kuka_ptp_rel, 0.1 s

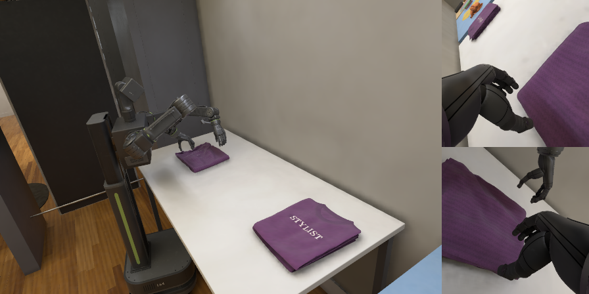R joints 120 -2 -108 129 -107 78 -49, 326 72 130, -2 0 -100, 100 5 -2, 54, tips 13 6 104, 18 73 105, 3 73 106, -11 73 102, -23 73 92. L joints 84 40 -85 89 104 -65 -37, 540 105 108, -1 9 -100, -14 99 9, 54, tips 13 -6 105, 18 -72 105, 4 -73 105, -11 -73 102, -23 -75 92. Torso joints 652. Base. Camera 253 -1509 804, 16 90 -41, 96 -23 -12

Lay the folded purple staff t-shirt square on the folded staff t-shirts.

R: PTP_REL {A1 0.13, A2 -0.01, A3 -0.46, A4 -0.11, A5 1.43, A6 0.78, A7 2.46}
R: GRIP(54.6)
L: PTP_REL {A1 -0.35, A2 -1.84, A3 -0.52, A4 -1.12, A5 -0.84, A6 0.63, A7 0.32}
L: GRIP(54.2)
